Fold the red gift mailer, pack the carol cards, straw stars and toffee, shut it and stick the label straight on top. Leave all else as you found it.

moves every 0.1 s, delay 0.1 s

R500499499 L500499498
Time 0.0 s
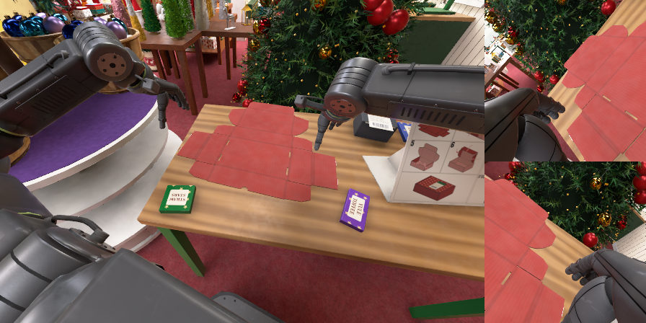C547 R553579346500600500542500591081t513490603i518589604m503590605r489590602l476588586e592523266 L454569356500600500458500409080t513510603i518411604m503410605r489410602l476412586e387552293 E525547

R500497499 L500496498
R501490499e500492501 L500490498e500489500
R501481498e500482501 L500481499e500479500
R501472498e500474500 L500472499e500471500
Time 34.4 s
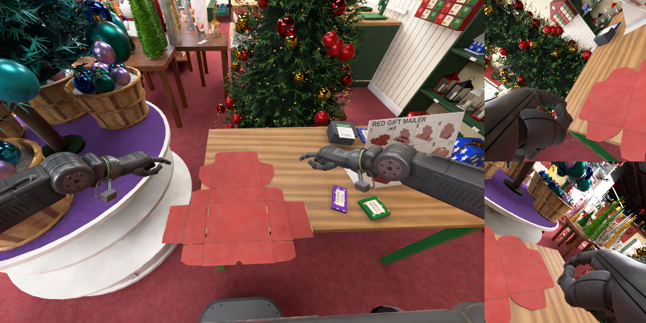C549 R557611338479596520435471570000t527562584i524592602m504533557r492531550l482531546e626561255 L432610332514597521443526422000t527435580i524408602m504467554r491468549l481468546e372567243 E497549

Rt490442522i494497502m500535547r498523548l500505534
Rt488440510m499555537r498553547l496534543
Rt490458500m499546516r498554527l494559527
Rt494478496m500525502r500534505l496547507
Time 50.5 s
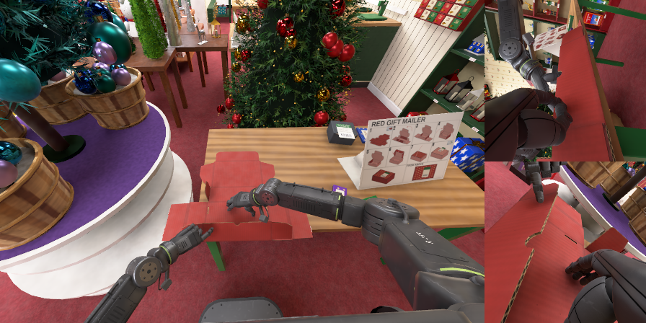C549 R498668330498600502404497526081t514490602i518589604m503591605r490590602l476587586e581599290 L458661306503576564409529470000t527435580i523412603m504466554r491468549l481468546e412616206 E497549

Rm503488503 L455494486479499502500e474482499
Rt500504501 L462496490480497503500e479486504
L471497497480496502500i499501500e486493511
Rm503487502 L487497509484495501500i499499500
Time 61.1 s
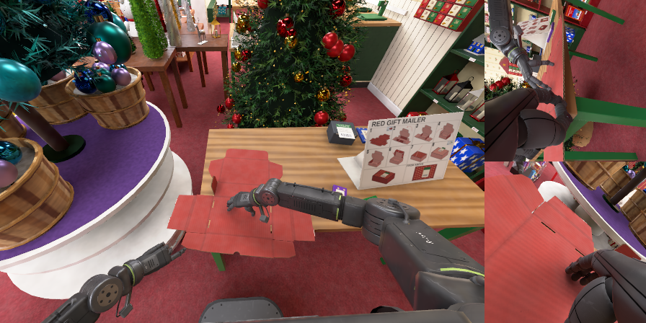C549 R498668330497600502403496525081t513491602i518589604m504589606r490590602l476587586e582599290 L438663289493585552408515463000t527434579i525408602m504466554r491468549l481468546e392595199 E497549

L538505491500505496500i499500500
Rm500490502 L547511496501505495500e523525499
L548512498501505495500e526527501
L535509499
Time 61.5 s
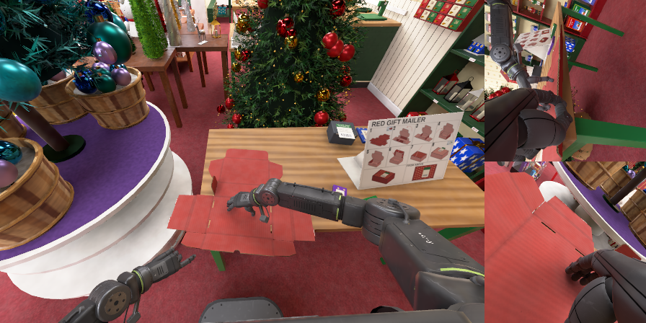C549 R498668330497600502403496525081t513491602i518589604m504589606r490590602l476587586e582599290 L451665286500585552407519468000t527434579i524408602m504466554r491468549l481468546e399602198 E497549

hold
L506501500500501499500
Rm500490501
L500500500
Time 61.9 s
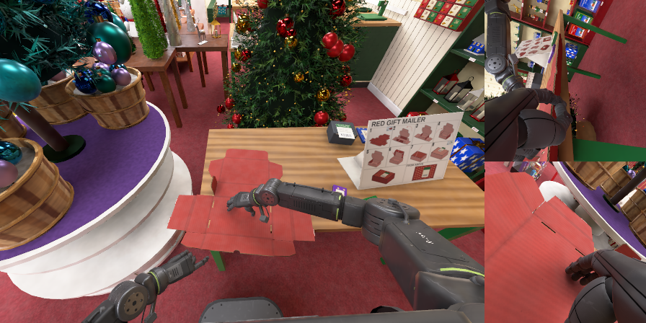C549 R498668330497600502403497525081t513491602i518589604m504589606r490590602l476587586e582599290 L457667286503585553407522471000t527434579i524408602m504466554r491468549l481468546e401605199 E497549

hold
Rm500491502
hold
hold
hold
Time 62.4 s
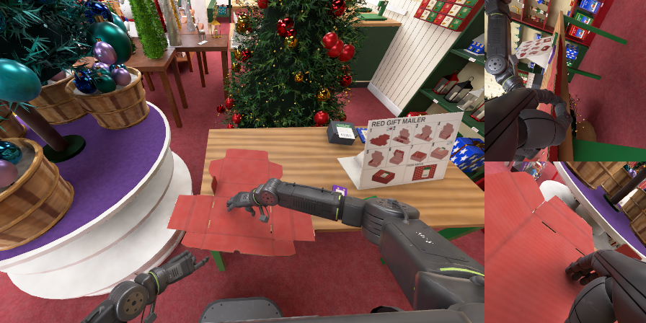C549 R498668330497600502403497525081t513491602i518589604m504589605r490590602l476587586e581599290 L457667286503585553407522471000t527434579i524408602m504466554r491468549l481468546e401604199 E497549

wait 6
Rm499491503
hold
hold
hold
Rm500492502
L502500505
L507500516501499499500
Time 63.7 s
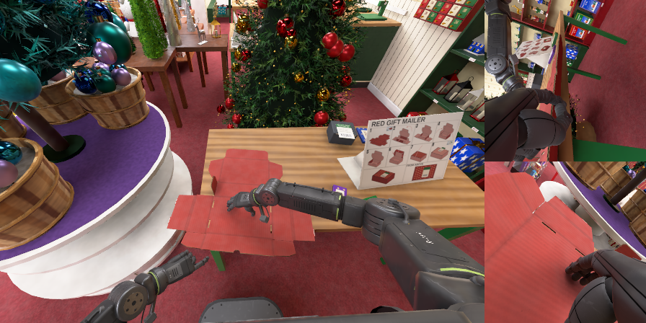C549 R498668330497600502403497525081t513491602i518589604m503589606r490590602l476587586e582599290 L457667286503585553407522471000t527434579i524408602m504466554r491468549l481468546e401604199 E497549

L512497527502498498500
L513490530502498496500
L512483530502498495500
L511482531502498494500
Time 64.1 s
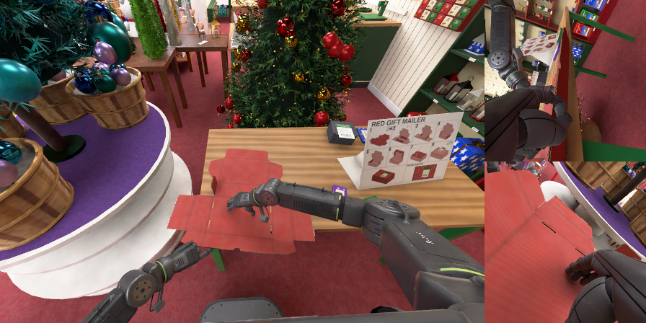C549 R498668330497600502403497525081t513491602i518589604m503589605r490590602l476587586e581599290 L461664295506584555408526470000t527434579i524408602m504466554r491468549l481468546e405610203 E497549

L511486534502498494500i500499500e513517519
L511493536502498495500
L510499535501497497500
L507504532501496498500
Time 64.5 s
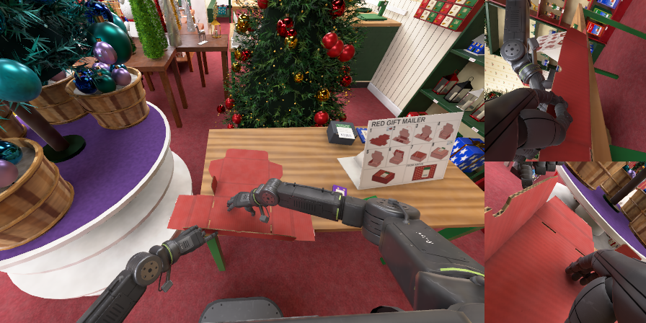C549 R498668330497600502403497525081t513491602i518589604m503589605r490590602l476587586e582599290 L465661307509582556411532468000t527434579i526410603m504466554r491468549l481468546e410616211 E497549

L505506526i498497499
L503504516i497496498
L497501505498499500500
L486497490496499499500i497497499
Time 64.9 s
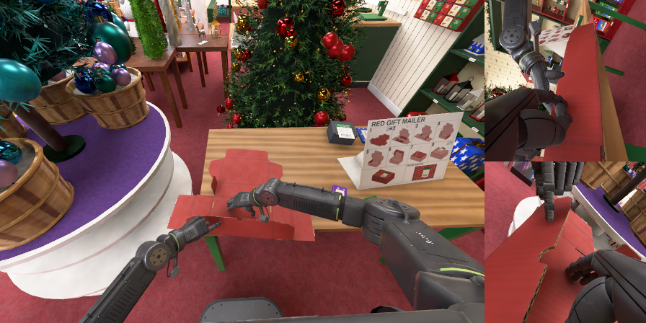C549 R498668330497600502403497525081t513491602i518589604m503589605r490590602l476587586e581599290 L466662313509582557412533466000t527434579i525407601m504466554r491468549l481468546e412619216 E497549

Rm500493501 L476496479493499499500i497499500
L469499473492499500500i497500500e475479481
L465504473491499502500i498502501e475478482
L460509476490498504500i498503501e475477486
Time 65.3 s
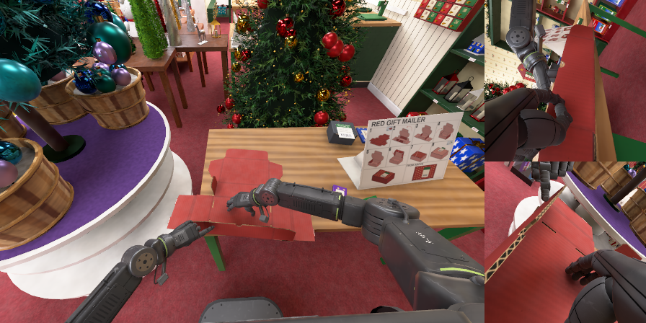C549 R498668330498600502403497525081t513491602i518589604m503590605r490590602l476587586e581599290 L458661306509586551412531464000t527434579i524404600m504466554r491468549l481468546e406615212 E497549

L455513482490497505500e475477491
L449514490490496505500i499503501e476478498
Rm499493502 L452513496491495505500i500502501
L468508499i502501501
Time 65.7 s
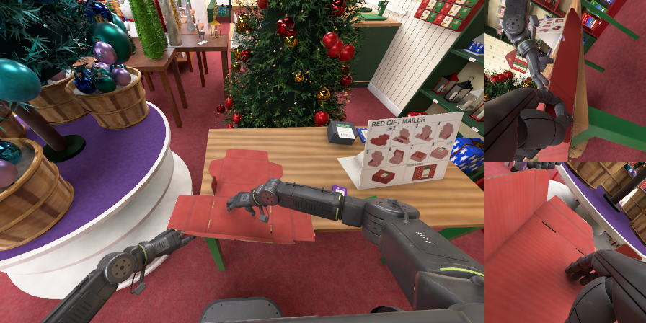C549 R498668330498600502403497525081t513491602i518589604m503589605r490590602l476587586e582599290 L440666300503592540413522457000t527434579i522408602m504466554r491468549l481468546e396605209 E497549

L485504500i502500500
hold
Rm499493503
hold
hold
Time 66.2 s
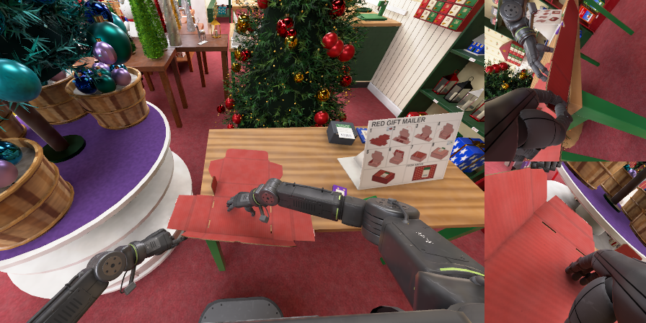C549 R498668330497600502403497525081t513491602i518589604m503589605r490590602l476587586e582599290 L436667300501592538413519455000t527434579i524408602m504466554r491468549l481468546e395604209 E497549

hold
hold
hold
Rm500493502
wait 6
Rm499494501
hold
hold
hold
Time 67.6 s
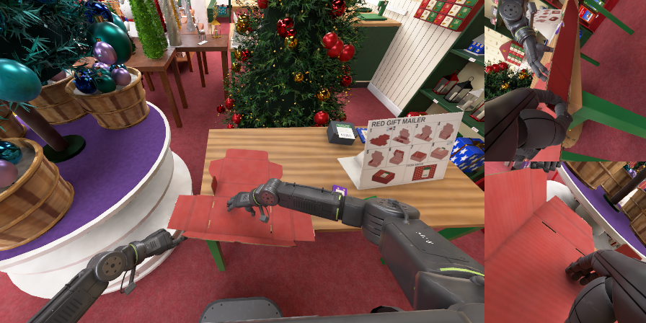C549 R498668330498600502403497525081t513491602i518589604m503590605r490590602l476587586e582599290 L436667300500592538413519455000t527434579i524408602m504466554r491468549l481468546e395604209 E497549

hold
hold
hold
Rm500494502
hold
hold
hold
Rm499494503
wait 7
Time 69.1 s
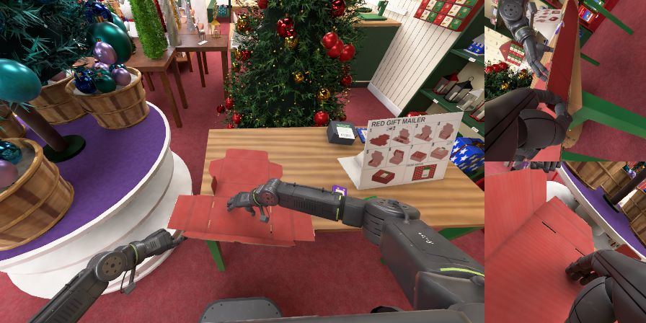C549 R498668330497600502403497525081t513492602i518589604m503590606r490590602l476587586e582599290 L436667300500592538413519455000t527434579i524408602m504466554r491468549l481468546e395604209 E497549

Rm499494501
hold
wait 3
Rm500494502 L501499509507500501500
L503498518513500502500
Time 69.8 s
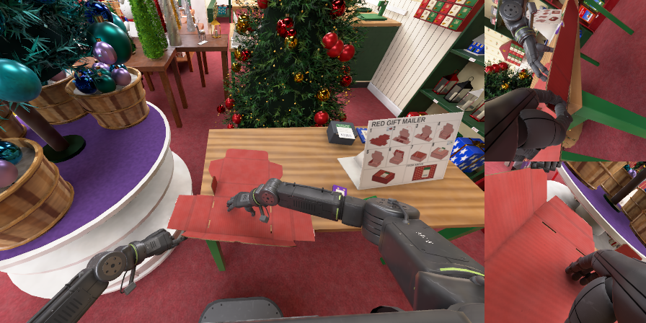C549 R498668330497600502403497525081t513491602i518589604m503590605r490590602l476587586e582599290 L437667301500592540413520455000t527434579i524408602m504466554r491468549l481468546e395604209 E497549

L505497527512501501500
L508496532507502499500
L511495535499505498500
L515494535493506496500
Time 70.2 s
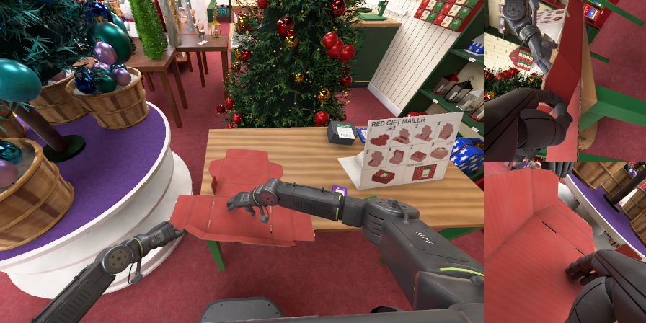C549 R498668330497600502403497525081t513491602i518589604m503590605r490590602l476587586e582599290 L439665311502587549412524459000t527434579i525409602m504466554r491468549l481468546e397608216 E497549

L520493532489508496500
L524493526488508496500
L519494517492506497500i499498500
hold
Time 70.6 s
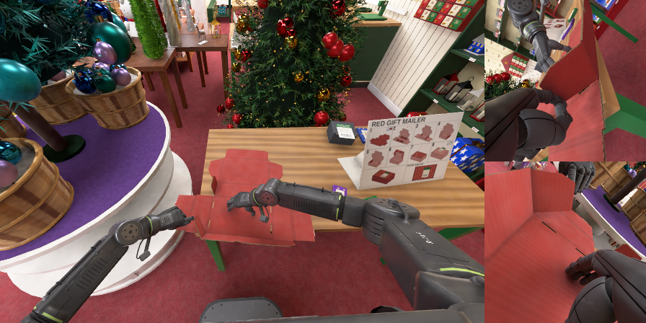C549 R498668330497600502403497525081t513491602i518589604m504590605r490590602l476587586e582599289 L446663320509592537410523464000t527434579i524408602m504466554r491468549l481468546e398612229 E497549

hold
Li500498499
hold
Rm499495503
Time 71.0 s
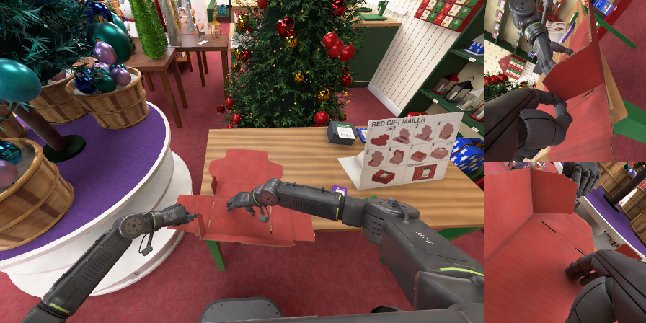C549 R498668330497600502403497525081t513491602i518589604m504590605r490590602l476587586e582599290 L447663320510593536409524465000t527434579i524408602m504466554r491468549l481468546e398612230 E497549

Li500498499
hold
Li500499499
hold
hold
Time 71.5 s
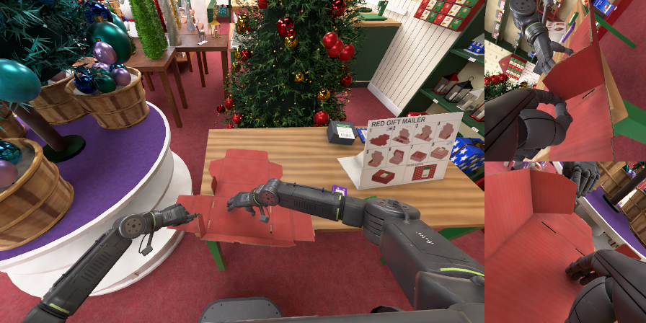C549 R498668330497600502403496525081t513492602i518589604m504590606r490590602l476587586e582599290 L447663320510593536409524465000t527434579i524408602m504466554r491468549l481468546e398612230 E497549

Rm499494501
Li500499500
hold
hold
hold
Rm499495502
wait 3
Li501500500
Rm498495502
hold
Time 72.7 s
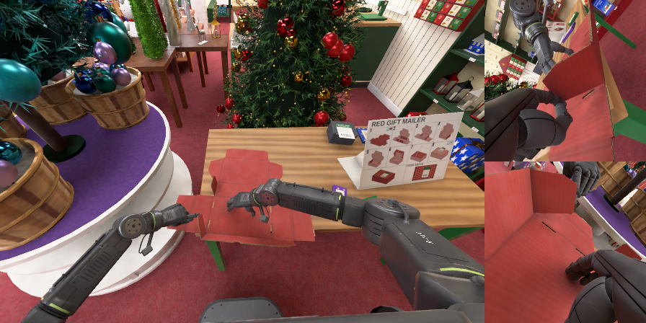C549 R498668330497600502403497525081t513491602i518589604m503590605r490590602l476587586e582599290 L447663320510593536409524465000t527434579i524408602m504466554r491468549l481468546e398612230 E497549

hold
hold
Rm499495502 Li500499500
hold
hold
Li500499499
Li500498499
Li500499499
hold
hold
hold
Li499499500
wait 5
Li501499499
hold
hold
Li501500500
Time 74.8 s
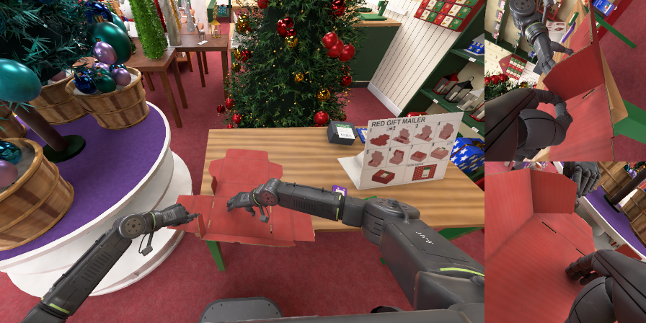C549 R498668330497600502403497525081t513491602i518589604m503590605r490590602l476587586e582599290 L447663320510593536409524465000t527434579i524408602m504466554r491468549l481468546e398612230 E497549

Li500499500
hold
Li500500501
Li500499500
hold
Rm500495502
hold
hold
hold
Rm499495502
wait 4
L502492494497506499500
L504486489494512498500
L514485491495514498500
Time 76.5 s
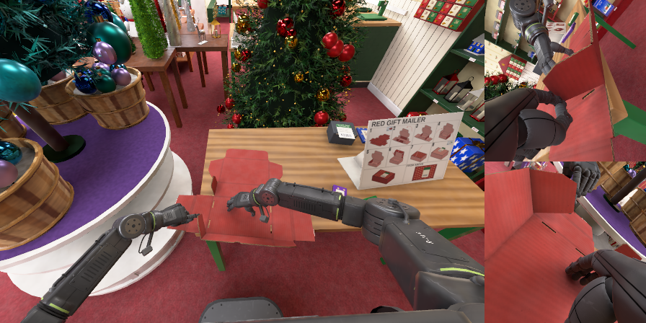C549 R498668330497600502403497525081t513492602i518589604m504590605r490590602l476587586e582599290 L447662319512593534408524468000t527434579i524408602m504466554r491468549l481468546e397611231 E497549

L525491496497512499500
L533497498499511500500i501499499
L535501495499511501500
L532505491498513502500
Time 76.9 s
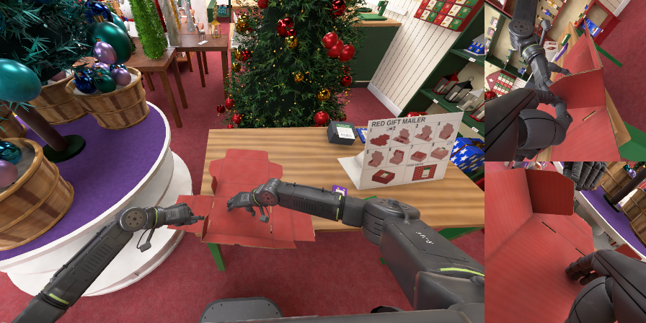C549 R498668330497600502403497525081t513491602i518589604m504590605r490590602l476587586e582599290 L455659317517594529405524481000t527434579i524408602m504466554r491468549l481468546e398612236 E497549

L528508487497515504500
L521510486497514506500
L515511485497513506500
L510512485497512506500
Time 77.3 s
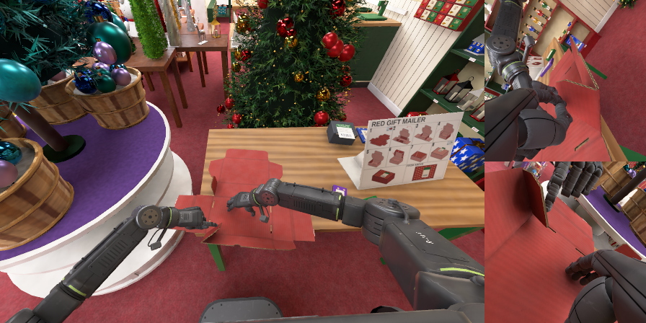C549 R498668330497600502403497525081t513491602i518589604m504590605r490590602l476587586e582599290 L464661313517596524402519494000t527434579i524408601m504466554r491468549l481468546e400613239 E497549

L508512486497511505500i501500500
L505509491498507504500i500501500
hold
L501502498499501501500i501501501
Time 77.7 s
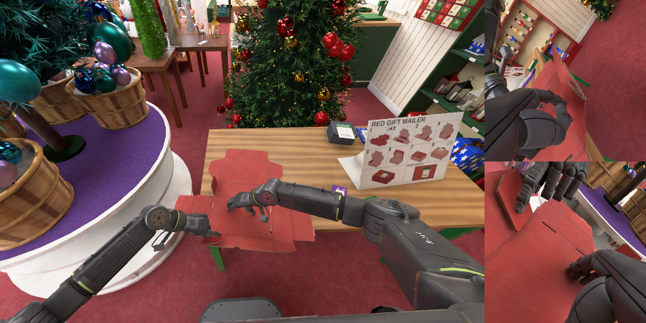C549 R498668330497600502403497525081t513492602i518589604m504590605r490590602l476587586e582599290 L466665309514597519401513506000t527434579i524408601m504466554r491468549l481468546e402614242 E497549

hold
Li501501501
L500500501500500500500i501500500
Rm498495502 L496493508504497497500
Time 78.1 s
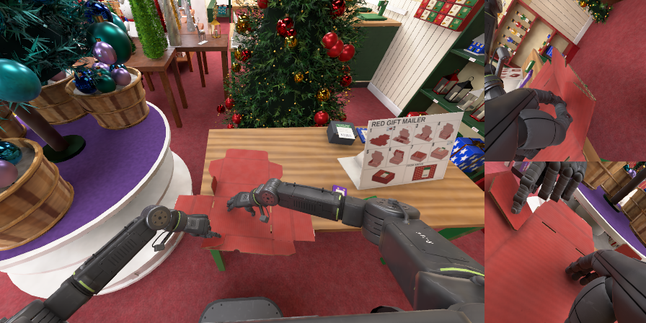C549 R498668330497600502403497525081t513492602i518589604m504590605r490590602l476587586e582599290 L467665308514597518401513507000t527434579i524408602m504466554r491468549l481468546e402614242 E497549

L490485515507494495500i502500500
L482479519510492493500i501500500
L475478518511491492500e489494485
L466481512511491492500e486491479
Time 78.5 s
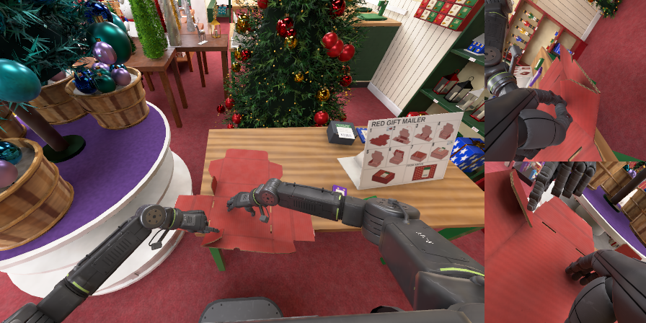C549 R498668330497600502403497525081t513492602i518589604m503590605r490590602l476587586e581599290 L463660313518595527402518502000t527434579i525408602m504466554r491468549l481468546e399612239 E497549

Rm499495502 L459485504510491494500i499500500e483488473
L453493492508492496500e481484467
L450501482506493498500
L449508470505494499500
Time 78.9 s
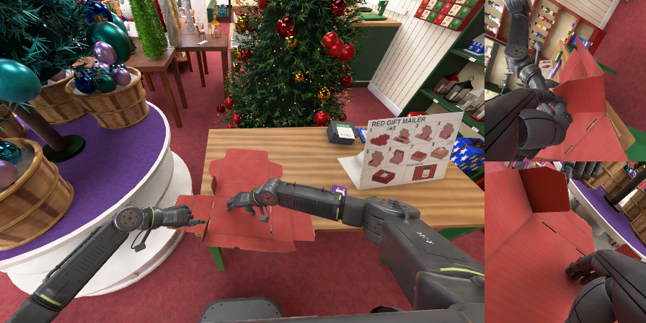C549 R498668330497600502403497525081t513492602i518589604m503590605r490590602l476587586e582599290 L449655314521589539404526494000t527434579i524408602m504466554r491468549l481468546e393607228 E497549

L453511465504495500500
L468510473502497501500
L484506486
hold
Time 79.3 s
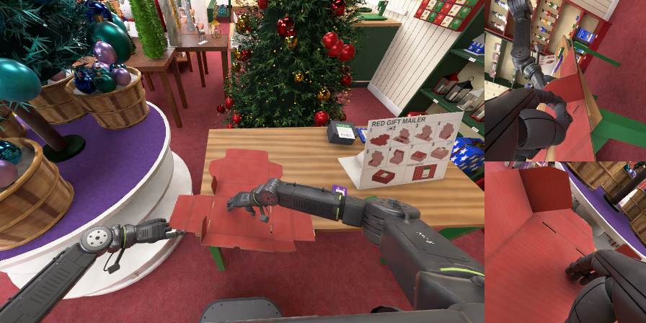C549 R498668330497600502403497525081t513492602i518589604m503590605r490590602l476587586e582599290 L435658305520588544404527490000t527434579i524408602m504466554r491468549l481468546e390602217 E497549

hold
L500500500
hold
hold
hold
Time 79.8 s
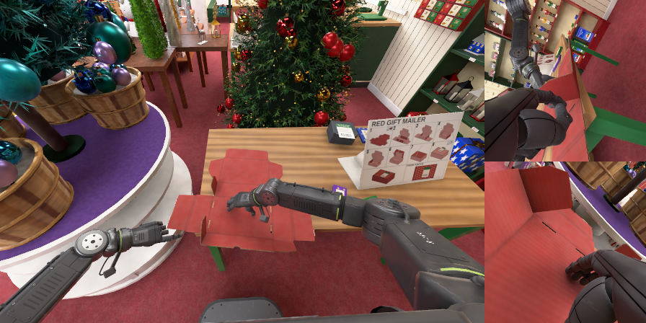C549 R498668330497600502403497525081t513492602i518589604m503590605r490590602l476587586e582599290 L434658304519588544404526490000t527434579i524408602m504466554r491468549l481468546e390602217 E497549

hold
hold
hold
hold
Rm499495501
hold
hold
hold
hold
Rm499495502
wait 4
Rm499495503
hold
hold
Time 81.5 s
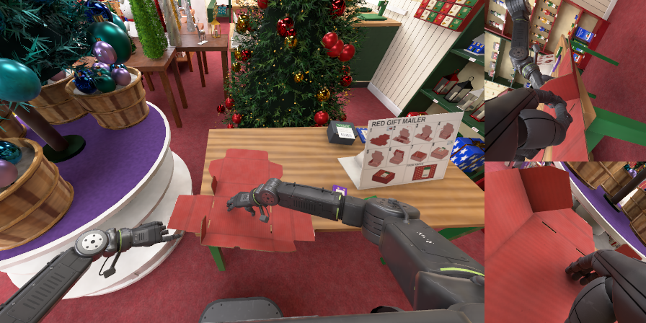C549 R498668330497600502403497525081t513492602i518589604m503590605r490590602l476587586e582599290 L434658304519588544404526490000t527434579i524408602m504466554r491468549l481468546e390601217 E497549

hold
Rm500495502
hold
hold
hold
hold
Rm499495501
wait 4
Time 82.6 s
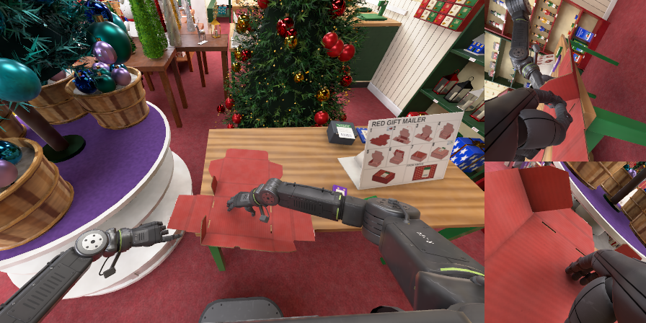C549 R498668330498600502403497525081t513491602i518589604m503590605r490590602l476587586e582599290 L434658304519588544404526490000t527434579i524408602m504466554r491468549l481468546e390601217 E497549

hold
L502521502504494502500
L503540505509488503500
Rm499495502 L504549511511484504500
L504543516510483503500
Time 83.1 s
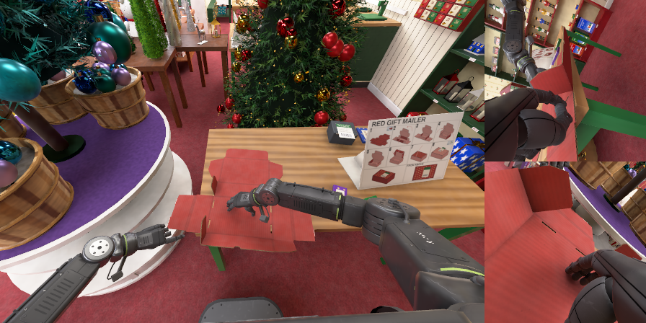C549 R498668330498600502403497525081t513491602i518589604m503590605r490590602l476587586e582599290 L434668306512585552405525482000t527434579i524408602m504466554r491468549l481468546e397608214 E497549

L505531517508483501500
L506518516507484498500
L508501510505485493500
L511486505504489488500
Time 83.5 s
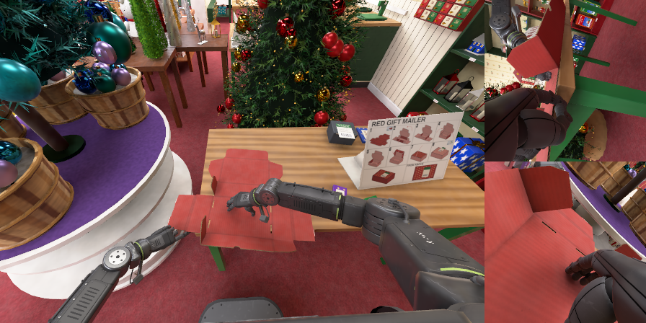C549 R498668330498600502403497525081t513492602i518589604m503590605r490590602l476587586e582599290 L436676311504580560410529467000t527434579i525408602m504466554r491468549l481468546e408616213 E497549

L514475504501498488500
L518469506499508491500i498497499
L523471507497514494500
Rm501495502 L529476506496515495500i498495498
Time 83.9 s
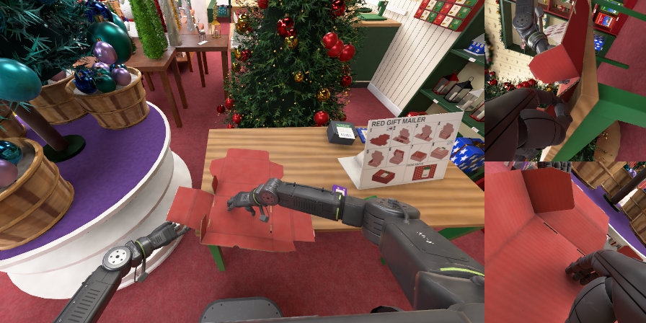C549 R498668330498600502403497526081t513492602i518589604m501590605r490590602l476587586e582599290 L440668312513578561413539468000t527434579i525412604m504466554r491468549l481469546e408616212 E497549

Rm502495502 L532484504496512495500i498495498
L531490502498509496500i499495498e497501514
L522495501i500494498
Rm502494502 Li500493497
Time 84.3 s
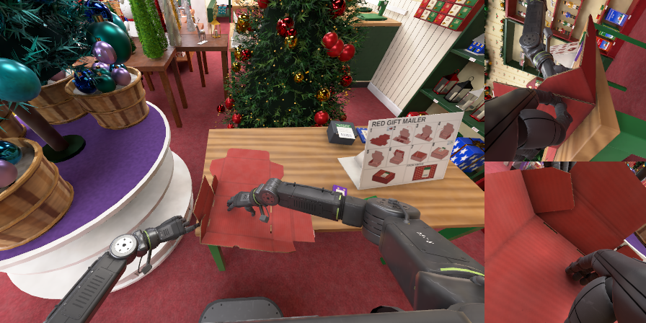C549 R498668330497600502403497526081t513492602i518589604m502590605r490590602l476587586e582599290 L451663313525579555412542479000t527434579i523411603m504466554r491468549l481468546e404615217 E497549

Li501493497
L499500500i501493497
L487501500498500502500i502494498
Rm502494502 L474501498497501504500
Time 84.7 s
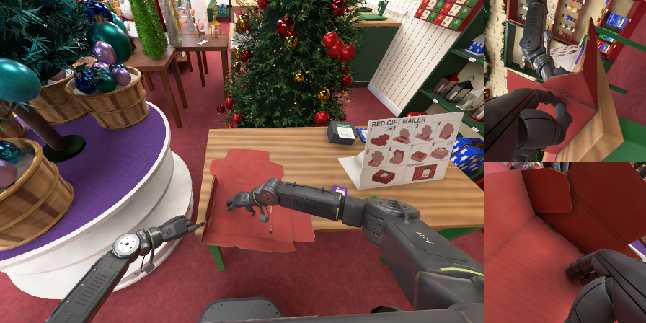C549 R498668330497600502403497526081t514492602i518589604m503590605r490590602l476587586e582599290 L451663313526580555412542480000t527434579i523406601m504466554r491468549l481468546e404615218 E497549

L469501487495503504500i502496498
L473499476495505503500i502498499
Rm502494502 L482488475496505500500
L491476482498505498500i501501500
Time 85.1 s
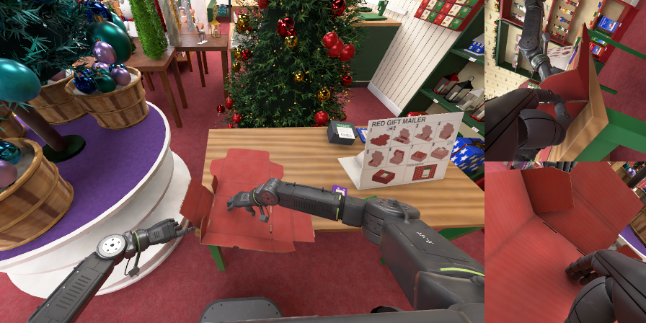C549 R498668330498600502403497526081t514492602i518589604m503590605r490590602l476587586e582599290 L442662307525583549409538481000t527434579i525403600m504466554r491468549l481468546e398609215 E497549

L498464495501505496500i500504502
L501459505503504495500i499504502
Rm503494502 L502469507
L502483505501501497500
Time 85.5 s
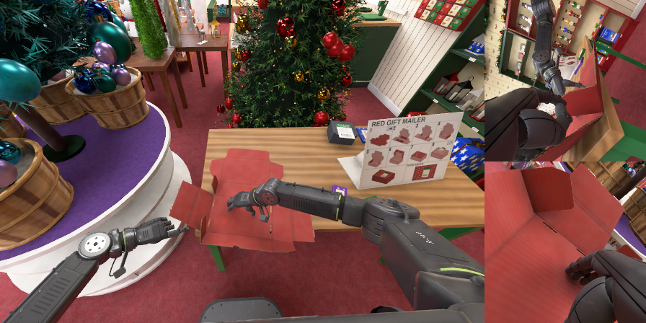C549 R498668330498600502403497526081t514492602i518589604m503590605r490590602l476587586e582599290 L441651306531581549410542486000t527434579i524407602m504466554r491468549l481468546e394606214 E497549

hold
hold
hold
hold
Rm502493502
